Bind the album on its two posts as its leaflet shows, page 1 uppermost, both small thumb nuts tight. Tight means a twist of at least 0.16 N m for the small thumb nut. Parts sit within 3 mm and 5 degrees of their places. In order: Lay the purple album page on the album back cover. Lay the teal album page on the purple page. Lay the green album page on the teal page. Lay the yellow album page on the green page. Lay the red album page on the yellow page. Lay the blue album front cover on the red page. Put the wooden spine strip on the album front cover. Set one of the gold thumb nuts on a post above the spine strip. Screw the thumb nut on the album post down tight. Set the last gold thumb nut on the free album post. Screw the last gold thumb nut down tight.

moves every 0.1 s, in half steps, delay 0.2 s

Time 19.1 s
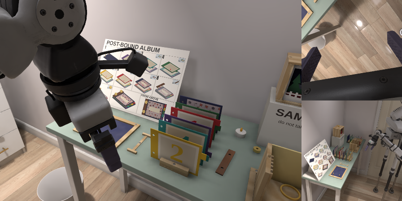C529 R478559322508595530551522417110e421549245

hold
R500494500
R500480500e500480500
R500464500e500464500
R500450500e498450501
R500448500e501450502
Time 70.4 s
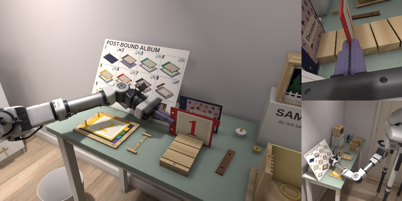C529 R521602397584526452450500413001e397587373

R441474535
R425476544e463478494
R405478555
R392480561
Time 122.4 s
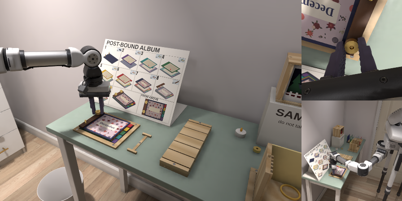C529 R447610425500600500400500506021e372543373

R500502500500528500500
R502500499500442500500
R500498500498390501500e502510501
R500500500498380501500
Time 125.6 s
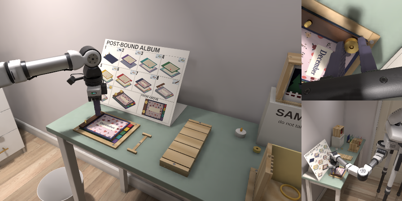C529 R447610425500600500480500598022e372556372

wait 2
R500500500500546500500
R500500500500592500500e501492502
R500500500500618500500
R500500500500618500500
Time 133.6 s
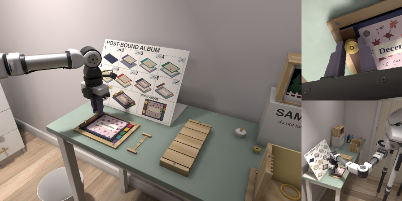C529 R447611425500600501575500433021e372547373

R500500500499618498500
R500500500500618500500e500498500
R500500500500620500500
R500500500500620500500
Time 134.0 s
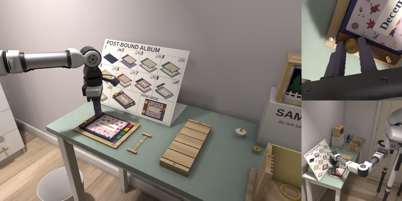C529 R447611425500600500502500400021e372545373

R500500500499620498500
R500500500499620498500
R500500500501620498500
R500500500501620498500
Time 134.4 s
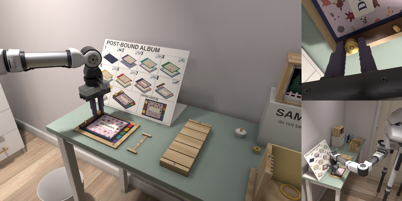C529 R447611424500600500428500431021e372544373

R500500500501620498500e500500500
R500500500499620498510
R500500500501618498509
R500500500501602498500
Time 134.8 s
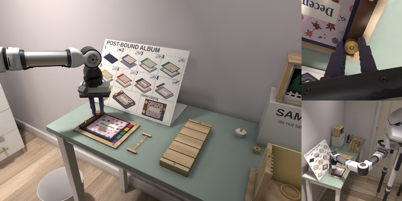C529 R447611424500600500400500506021e372542373

R500500500500526500500
R500500500500442500500
R500502500500392500500e502510501
R500500500500380500500
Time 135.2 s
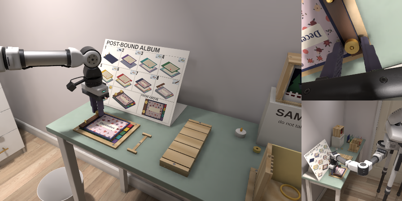C529 R447611424500600500421500561030e372541373

R500500500498380501500
R500498500498380501500e499510498
R500500500499382502500
R500500500501380502500
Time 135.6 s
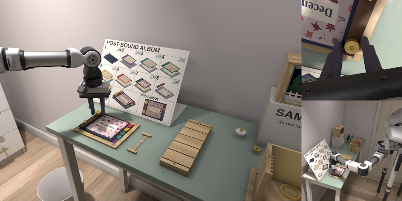C529 R447611424500600500401500488030e372542373

R500504500501380502500
R500500500500380500500
R500500500500382500500
R500500500500382500500e502514501
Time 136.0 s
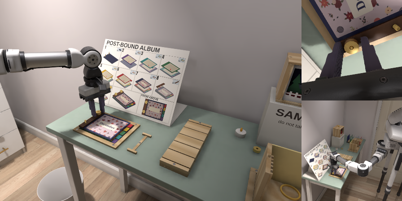C529 R447611424500600500441500419030e372544373

R500500500498380501500
R500500500498380501500
R500498500501380502500
R500500500501382502500e502514499
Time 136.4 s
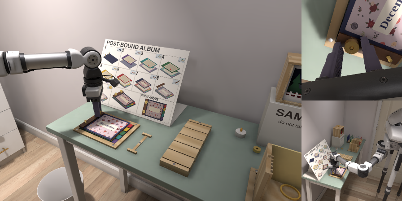C529 R447611424500600500519500402030e372546373

R502500499500380500500
R500500500500380500500
R500500500499380502500
R500500500498382501500
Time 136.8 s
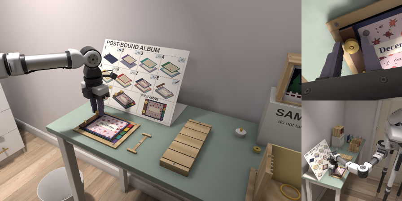C529 R447611425500600500585500448030e372548373

R500500500500382500500e499516496
R500500500501380502500
R500500500501380502500
R500502500499380502500
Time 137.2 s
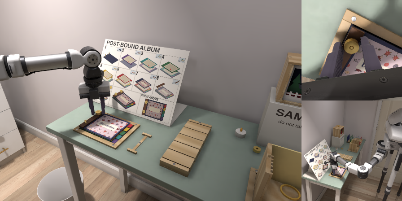C529 R447611424500600500596500527030e372550372

R500500500500380500500e501520498
R501500502500382500470
R500500500500382500500
R500500500498390501500
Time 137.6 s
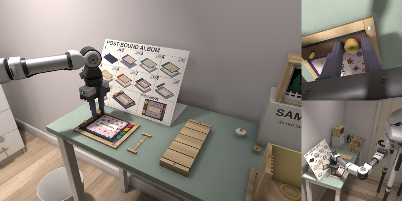C529 R447611424500600500554500584030e372553372

R500500500498428501500
R500500500500470500500
hold
hold
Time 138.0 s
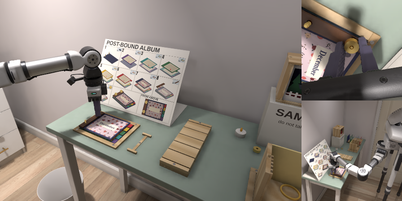C529 R447611424500600500477500597022e372556372

hold
hold
R500500500500546500500
R500500500500592500500
R500500500500618500500
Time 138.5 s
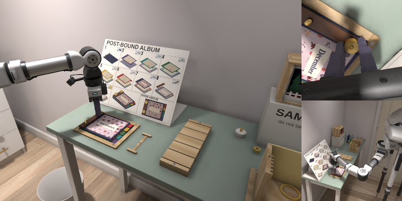C529 R447611424500600500475500597022e372556371

R500500500500618500500e499486502
R500500500500618500500
R500500500502618499500
R500500500501620498500
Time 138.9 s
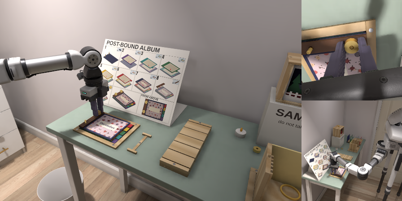C529 R447611424500600500552500586022e372553372

R500500500499620498500
R500500500499620498500
R500500500501620498500
R500500500501620498500e500496500
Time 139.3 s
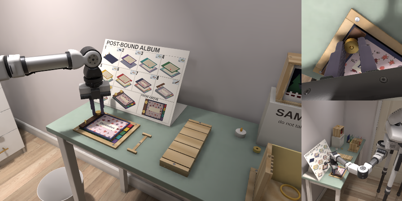C529 R447611424500600500598500520022e372550373

R500500500501618498500
R500500500499618498500
R500500500499620498500
R500500500500620500500
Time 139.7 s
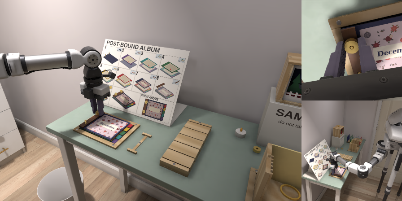C529 R447611424500600500581500442022e372548373

R500500500499620498500
R500500500499618498500
R500500500499618498500
R500500500500620500500e498498499
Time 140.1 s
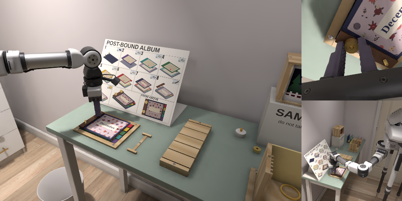C529 R447611425500600500512500401022e372545373

R500500500502620499500
R500500500502620499500
R500500500499616498500
R500500500500476500500
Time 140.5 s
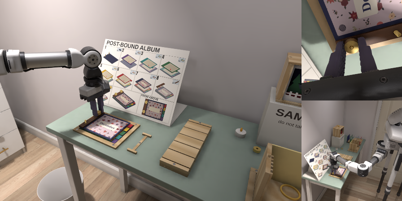C529 R447611425500600500437500423022e372544373

hold
hold
hold
hold
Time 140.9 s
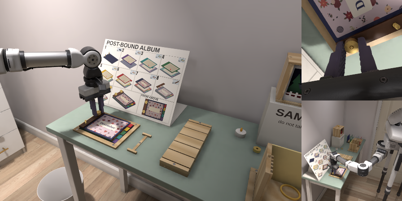C529 R447611425500600500436500423021e372543373

R500500500500528500500
R500500500500552500500e500502500
R500500500500554500500
R500500500500538500500
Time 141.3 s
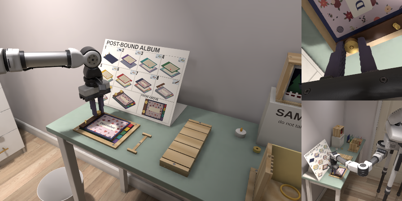C529 R447611425500600500433500426021e372543373

R500500500500522500500
hold
hold
hold
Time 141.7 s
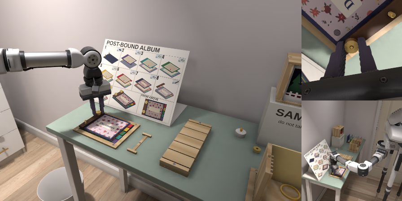C529 R447611425500600500415500448021e372543373

R500500500500522500500
R499500498500538500500
R499500498500532500500
hold
